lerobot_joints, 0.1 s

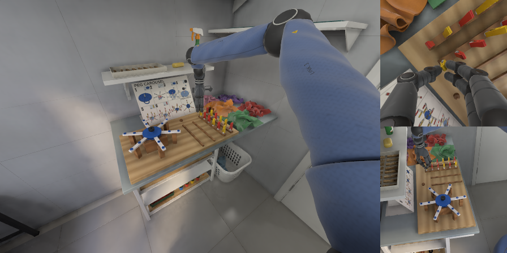R joints 118 19 -130 69 -76 37 -31, 938 -227 90, -7 -3 -100, -96 26 6, 5, tips 0 -15 176, 15 13 178, -15 12 178. Torso joints 483. Base. Head -10 35. Camera 144 -19 515, 80 -14 -58, -17 -99 0
{"j1.pos": 118.3, "j2.pos": 18.7, "j3.pos": -130.3, "j4.pos": 68.7, "j5.pos": -76.2, "j6.pos": 36.7, "j7.pos": -31.3, "grip.pos": 3, "thumb_x.pos": 0.0, "thumb_y.pos": -15.1, "thumb_z.pos": 176.3, "index_x.pos": 15.2, "index_y.pos": 13.0, "index_z.pos": 178.1, "middle_x.pos": -15.2, "middle_y.pos": 12.2, "middle_z.pos": 178.1, "t1.pos": 482.8, "forward.pos": 0.0, "left.pos": 0.0, "turn_left.pos": 0.0, "pan.pos": -9.8, "tilt.pos": 34.9}

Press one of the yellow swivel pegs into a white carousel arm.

{"j1.pos": 118.3, "j2.pos": 18.7, "j3.pos": -130.3, "j4.pos": 68.7, "j5.pos": -76.2, "j6.pos": 36.7, "j7.pos": -31.3, "grip.pos": 0, "thumb_x.pos": 0.0, "thumb_y.pos": -14.1, "thumb_z.pos": 176.3, "index_x.pos": 15.2, "index_y.pos": 12.0, "index_z.pos": 178.1, "middle_x.pos": -15.2, "middle_y.pos": 7.2, "middle_z.pos": 178.1, "t1.pos": 482.8, "forward.pos": 0.0, "left.pos": 0.2, "turn_left.pos": 0.0, "pan.pos": -9.7, "tilt.pos": 35.0}
